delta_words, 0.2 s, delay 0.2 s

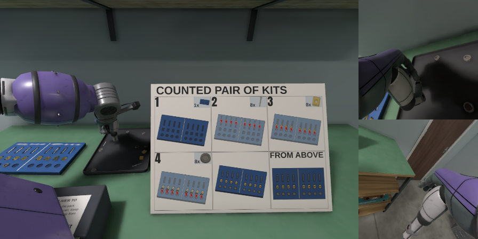R 425 131 -230, 12 98 12, 69 -17 70, 96, tips 15 -12 123, 21 106 124, 4 106 125, -13 107 122. L -243 346 529, -1 100 3, 55 3 -83, 2, tips 18 -34 106, 19 -58 108, 7 -44 65, -10 -41 58. Base. Head 45 27. Camera 370, 0 45 89, 100 0 0

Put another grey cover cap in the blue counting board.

Rt500500500i500500500m500500500r500500500 L left 48 up 22 near 23 cw 12 close 2t501498498i501504498m500499499r500499499 B500500500
